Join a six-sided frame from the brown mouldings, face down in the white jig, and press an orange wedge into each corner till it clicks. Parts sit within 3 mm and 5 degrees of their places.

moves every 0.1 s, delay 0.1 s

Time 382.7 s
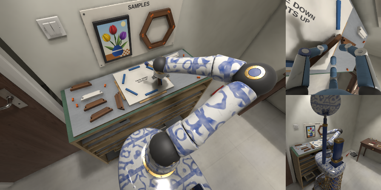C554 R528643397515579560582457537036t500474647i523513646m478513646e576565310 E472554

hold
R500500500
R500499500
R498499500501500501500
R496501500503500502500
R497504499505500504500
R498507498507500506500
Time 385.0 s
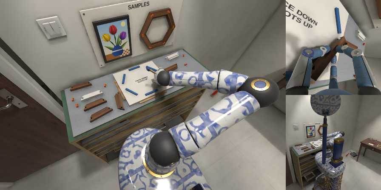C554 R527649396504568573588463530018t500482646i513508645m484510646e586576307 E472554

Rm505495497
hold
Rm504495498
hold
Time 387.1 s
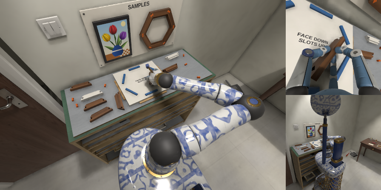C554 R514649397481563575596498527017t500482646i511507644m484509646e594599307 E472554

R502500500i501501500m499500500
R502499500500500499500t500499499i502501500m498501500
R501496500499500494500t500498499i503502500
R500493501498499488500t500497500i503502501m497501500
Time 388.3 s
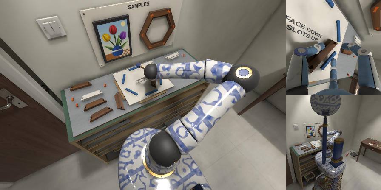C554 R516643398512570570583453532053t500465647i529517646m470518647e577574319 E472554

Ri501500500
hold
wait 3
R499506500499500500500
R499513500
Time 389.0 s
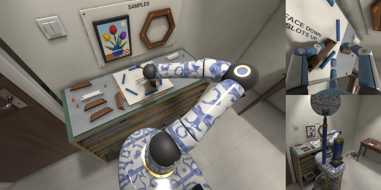C554 R516643398514570570582452532054t500465647i530517646m470518647e576573320 E472554

R499516501
R500516500
R500513500
R500508500
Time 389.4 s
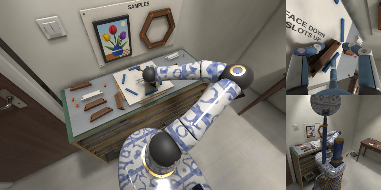C554 R516650398514570570581452532054t500465647i530517646m470518647e576577323 E472554

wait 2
Rt500498500
hold
Rt500502500i498499500m502498500
Rt500504501i496498500m504497500
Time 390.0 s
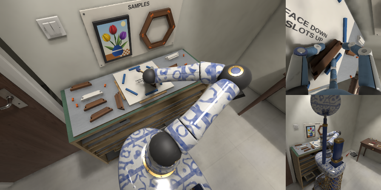C554 R516651398514570570582452532053t500466646i530517646m470518647e576577323 E472554

Rm504497500
Rt500504500i496498500m505498500
Rt500504500i496498500m502499500
Rt500501500i499499500
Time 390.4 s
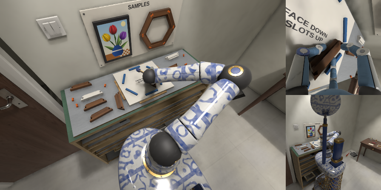C554 R516651398514570570582452532043t500471647i525515646m474516647e576577323 E472554

Rt500504499i497498499m505496498
Rt500506498i495497498m508494497
hold
Rt500507498i495497499
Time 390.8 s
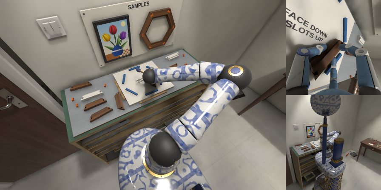C554 R516651398514570570581452532038t500471647i521512645m476516646e576577323 E472554

Rm506494498
Rm505493498
hold
R500499500
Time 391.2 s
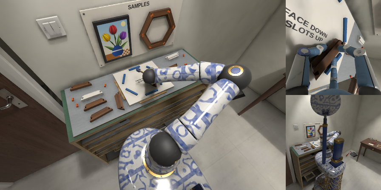C554 R516651398514570570581452532036t500472647i518510645m476516646e576577323 E472554

R501495500
R504491500
R510488499
R514487499
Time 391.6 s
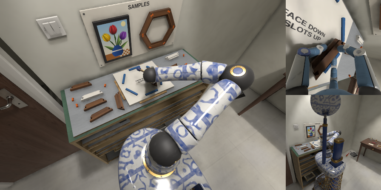C554 R518648398514570570581452532036t500472647i518510645m476516646e577575320 E472554

R516489499m505492498e509497484
R515493500e509500487
R509497500
R504499500500501499500
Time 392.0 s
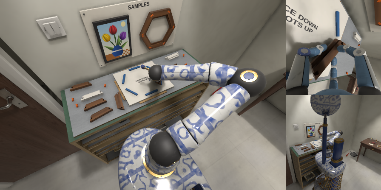C554 R523645398514570570582452532036t500472647i518510645m476516647e580575315 E472554

hold
hold
hold
R501504500499501502500
R501509500498503503500
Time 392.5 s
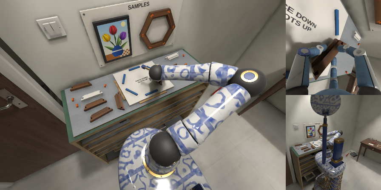C554 R524645398515570570581451532036t500472647i518510645m475516647e580574315 E472554

R499510500
R496509500
R497508500500500501500
R499507500m505491498
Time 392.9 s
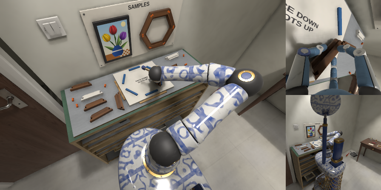C554 R523649398515572568584454530036t500472647i518510645m475516647e580577317 E472554

R499505500
R499504500
R501503500
hold
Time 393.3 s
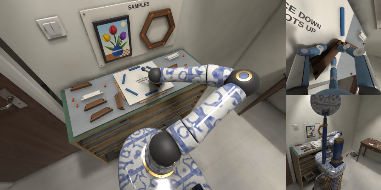C554 R523651398514572568584455530036t500472647i518510645m475515647e580578318 E472554

hold
hold
Rt500504499m502496499
Rt500499500m500499500
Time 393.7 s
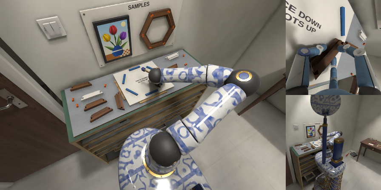C554 R523651398514572568584455530036t500472647i518510645m476515647e581578318 E472554

Ri501501500m499500500
Rt500499500i502501500m498501500
Rt500499500i503502500m497501500
Rt500497500i503502500m496501500
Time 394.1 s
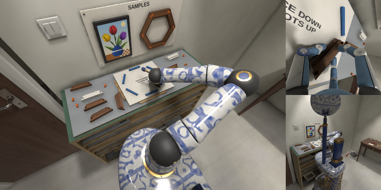C554 R523651398514572568584455530038t500470647i519511645m476516647e581578318 E472554

Rt500493499i509505501m492503500
Rt500493499m492503500
Rt500493499i507504501m492502500
Rt500495500i504502501m493501500
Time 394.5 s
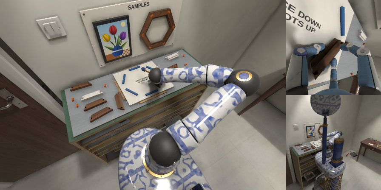C554 R523651398514572568584455530050t500465646i527515645m471518646e581578318 E472554

R499494499500499500500i503502501
R496481498t500497501i501500500m498499500
R485474492500494501500t500504500i495497499m506496499
R468478483501486502500t500507499i493496498m510495498
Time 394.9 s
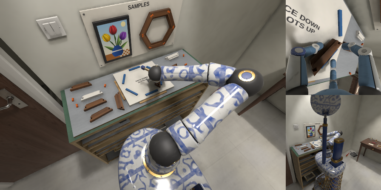C554 R522646397513572568583455532058t500462646i529517646m467518646e580576316 E472554

R457486476501479503500t500502501i502501501m502500501e505499491
R453494474500473503500e509507492
R452499474499469504500
R453500475499467505500
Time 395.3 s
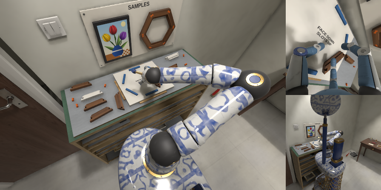C554 R502641387487572569570458558052t500465647i529517647m471517647e582574312 E472554

R455500476498466505500
R456500477497465505500m499500500
R456500479497465505500
R458499480497465505500e499522519
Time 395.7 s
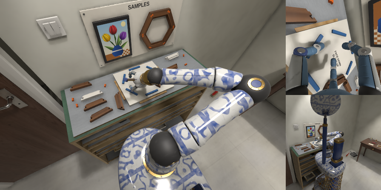C554 R482641377452572551536463586054t500464647i530517647m470517647e584578312 E472554

R458499480496465504500e497536531
R457500480496465503500e490545541
R455500480496466502500e479547547
R454500479495466501500
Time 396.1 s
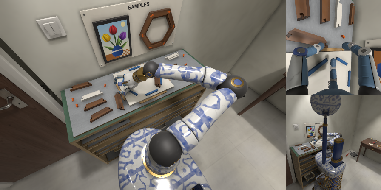C554 R463641367431571516490469594054t500464647i530517647m470517647e582591324 E472554

R452499477495466501500
R450500476495467500500e446526547
R449501476496469500500e439520542
R448503476497473499500e435514535
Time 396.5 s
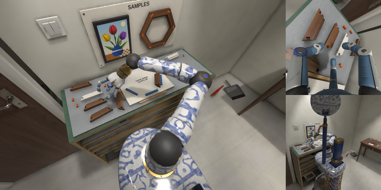C554 R442641356433570476445476580054t500464647i530517647m470517647e564605345 E472554

R456506479498479499500
R469511485498487500500
R483512491499494500500
R494507496
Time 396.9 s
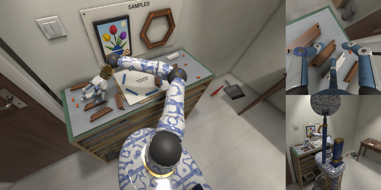C554 R425644347443569456425479563054t500464647i530517647m470517647e540610356 E472554

R499503500
hold
hold
hold
hold
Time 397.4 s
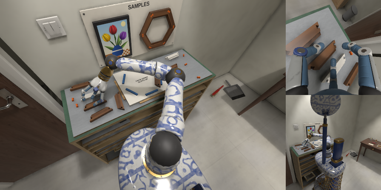C554 R424646347443570456425479563054t500464647i530517647m470517647e538611357 E472554

hold
R500505500
R499509501
R499512501
R499512500e498509501
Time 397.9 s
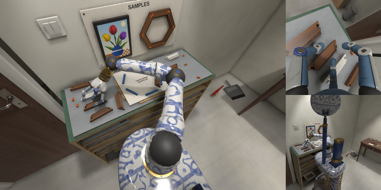C554 R424648347444570456425479563054t500464647i530517647m470517647e538612357 E472554

R500509500
R500505500501500500500
R502502498
R503501495
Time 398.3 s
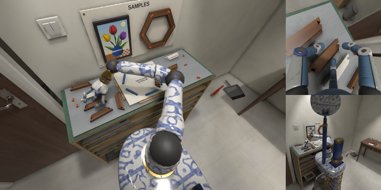C554 R424652347443570456425478562054t500464647i530517647m470517647e539615357 E472554

R504500493
R504500492
R505500491
R505500492
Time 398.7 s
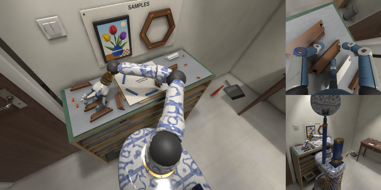C554 R426652345443570456425478562054t500464647i530517647m470518647e540614356 E472554

R503499495
hold
R497497505
R495496511
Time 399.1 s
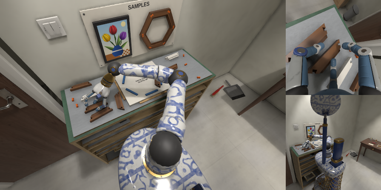C554 R427652343443570456425478562054t500464647i530517647m469517647e541614356 E472554

R496497508
hold
R500499500
hold
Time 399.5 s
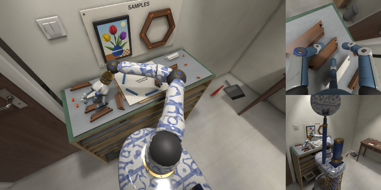C554 R425651345444570456425478562054t500464647i530517647m469517647e540613356 E472554

hold
hold
R500504501e499506501
R500508501499500499500
R500509500
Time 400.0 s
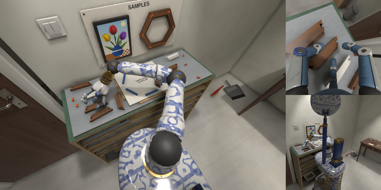C554 R425652346444570456425479562054t500464647i530517647m469517647e540614356 E472554

R500509500
R500507500
R500504500
R500502500
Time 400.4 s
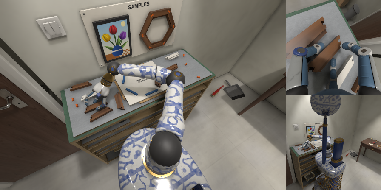C554 R425655346444570455425480562054t500464647i530517647m470517647e540616356 E472554

hold
hold
Rt500504500i497499500m502498500
Rt500506500i495498500m504497500
Rt500506500i495497500
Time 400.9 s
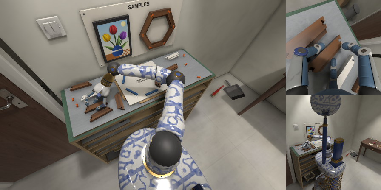C554 R425656346444570456425479562051t500467647i529517647m471517647e540616356 E472554

Rt500506500i495497500m504498500
Rt500502500i498499500m501500500
Rt500504498i496498498m505497498
Rt500505497i494497497m508494497
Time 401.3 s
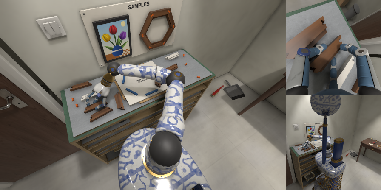C554 R425656346444570456425480562043t500471647i524514647m473516647e540616356 E472554

hold
Rt500506499i496497499
Rt500506499
Ri499499500m506493498
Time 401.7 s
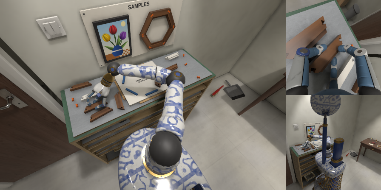C554 R425656346444570456425480562036t500472646i519511644m476516646e540616356 E472554

R500497500
R500485500
R503473501500501500500e504488499
R516468508500506500500e519485494
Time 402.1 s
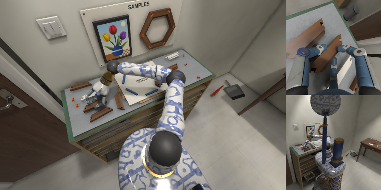C554 R426652346444570456425480563036t500472647i518510644m476516647e540615356 E472554

R532470516500513500500e536485487
R543481521500520500500
R548492524500525500500
R550498525500529500500e561486461
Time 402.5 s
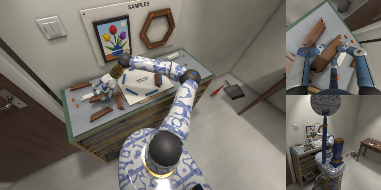C554 R440641354435570470441479578036t500472647i518510644m476516647e554608351 E472554

R551500525499532500500m505492497e556485456
R551500525499533500500e549480452
R550500525500532500500e540476451
R549501525500529499500e531476454
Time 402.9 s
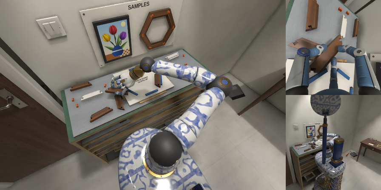C554 R462641366428570503485480597036t500472647i518510644m475516646e578601332 E472554

R547502524500525499500e523481460
R537505519500518499500
R525508513500510500500
R513507508500505500500
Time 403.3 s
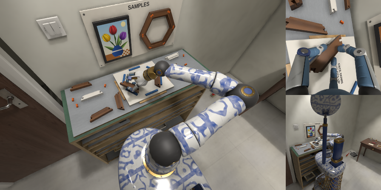C554 R480643375434570526517480596036t500472647i518510644m475516646e589593315 E472554

R504504503
hold
hold
R500500500
hold
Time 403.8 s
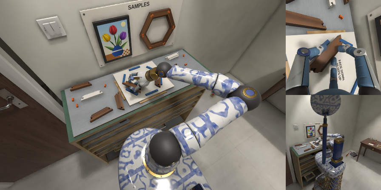C554 R482645377434570528519480596036t500472647i518510644m475516646e590593313 E472554

hold
R501505499502500499500
R502510498
R502511499501500499500
R502509502
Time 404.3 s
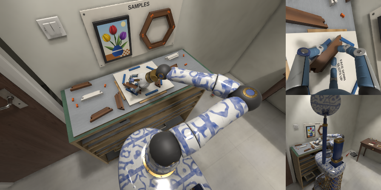C554 R483648376435570530519477596036t500472647i518510644m475516646e590593313 E472554

R502507502
R501506502
R500505501e502507501
R500504500e501506501
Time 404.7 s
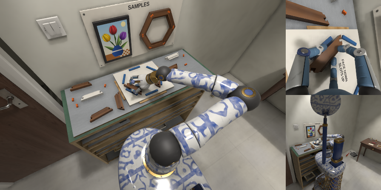C554 R483651377435570530519477596036t500472647i518510644m475516646e590594313 E472554

R500502499e500501500
R500502499
hold
R500501500
